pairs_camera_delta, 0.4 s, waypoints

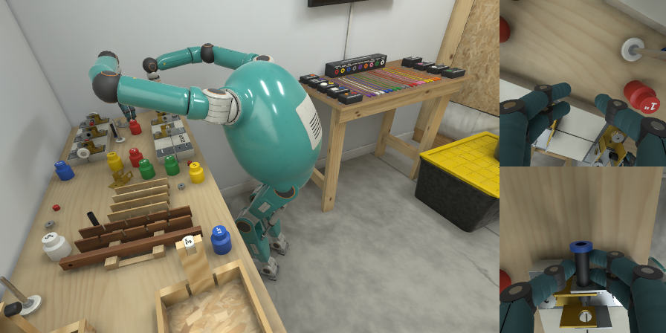R -459 -291 1376, 7 82 57, 93 -26 26, 13, tips 0 -16 146, 12 14 147, -12 14 147. L -536 -223 1150, 7 81 58, -68 -39 62, 26, tips 0 22 145, 12 -21 146, -12 -21 146. Base. Camera 1443, -7 -82 -57

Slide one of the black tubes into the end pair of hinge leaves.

R: position x=+0 y=+0 z=+0 grip=+18 thumb thumb_x=+0 thumb_y=-9 thumb_z=+0 index index_x=+0 index_y=+10 index_z=+0 middle middle_x=+0 middle_y=+10 middle_z=+0 | L: grip=+1 thumb thumb_x=+0 thumb_y=+1 thumb_z=+0 index index_x=+0 index_y=+0 index_z=+0 middle middle_x=+0 middle_y=-1 middle_z=+0 | base forward=+0 left=+0 turn_left=+0.0
